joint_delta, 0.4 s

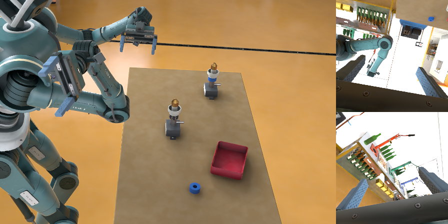R joints 68 -5 22 135 77 67 -89, 165 -500 1330, -40 -91 -6, -26 4 97, 110. L joints 47 35 -22 96 -58 86 -52, 441 102 1128, -20 -95 -23, 98 -20 0, 110. Torso joints 402. Base. Camera 259 -1529 1997, 16 80 -57, 99 -15 6

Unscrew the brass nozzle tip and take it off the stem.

R398517477495437430513500 L502500500500500500501500 T499 B500500500
